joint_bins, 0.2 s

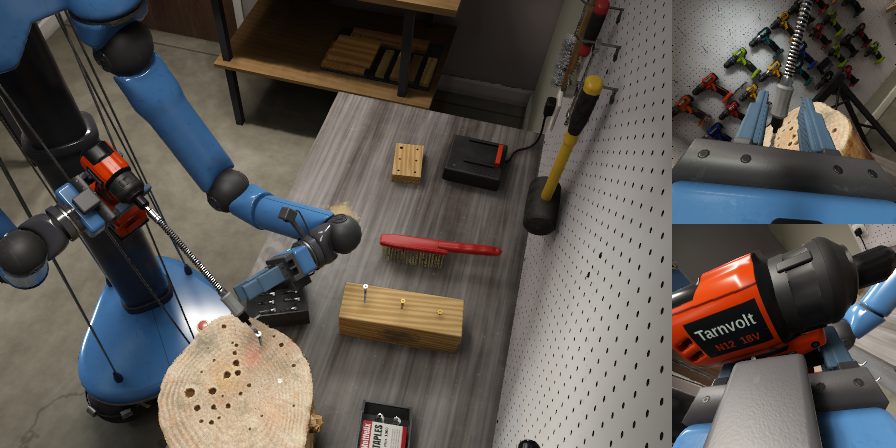R joints -25 20 124 90 -90 -2, 326 147 410, -42 91 -1, 76 35 -55, 65. L joints 31 29 82 102 -102 62, 583 265 306, 26 -96 13, -58 -26 -77, 36. Torso joints 738. Base. Camera 1134 203 1214, -55 24 -80, 42 91 -2

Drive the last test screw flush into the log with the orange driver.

128 128 128 128 128 128 172 122 127 129 131 130 121 98 128 128 128 128
